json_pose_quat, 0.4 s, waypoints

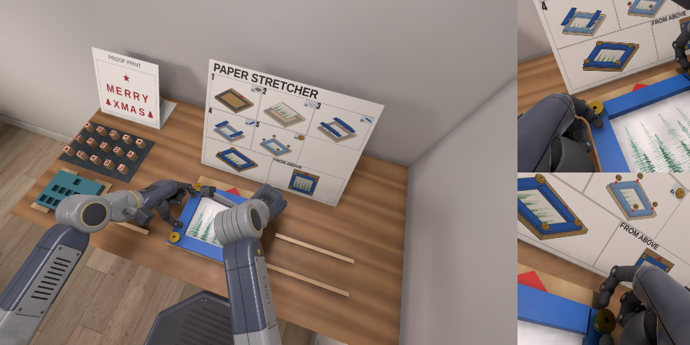R 484 -60 833, 0 0 -100, 97 -26 0, 14, tips 9 27 106, 27 67 108, 7 45 70, -10 41 62, -22 41 56. L 413 125 847, 0 -43 -90, -100 -1 1, 47, tips 16 -5 124, 15 -90 124, 7 -43 74, -10 -40 66, -21 -39 59. Base. Camera 261 -104 1470, 45 12 -88, 33 -94 4
{"right": {"position": [0.484, -0.060, 0.833], "rotation": [0.000, -0.792, -0.610, 0.000], "gripper": 0.014, "thumb": [0.009, 0.027, 0.106], "index": [0.027, 0.067, 0.108], "middle": [0.007, 0.045, 0.070], "ring": [-0.010, 0.041, 0.062], "little": [-0.022, 0.041, 0.056]}, "left": {"position": [0.413, 0.125, 0.847], "rotation": [0.158, 0.695, -0.685, 0.152], "gripper": 0.047, "thumb": [0.016, -0.005, 0.124], "index": [0.015, -0.090, 0.124], "middle": [0.007, -0.043, 0.074], "ring": [-0.010, -0.040, 0.066], "little": [-0.021, -0.039, 0.059]}, "base": [0.000, 0.000, 0.000]}

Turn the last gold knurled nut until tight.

{"right": {"position": [0.485, -0.060, 0.833], "rotation": [0.001, -0.793, -0.609, 0.001], "gripper": 0.000, "thumb": [0.008, 0.038, 0.105], "index": [0.026, 0.056, 0.106], "ring": [-0.010, 0.041, 0.061], "little": [-0.021, 0.041, 0.055]}, "left": {"position": [0.409, 0.124, 0.836], "rotation": [0.160, 0.694, -0.687, 0.145], "gripper": 0.032, "thumb": [0.013, -0.012, 0.123], "index": [0.014, -0.084, 0.124], "little": [-0.021, -0.038, 0.059]}, "base": [0.000, 0.000, 0.001]}
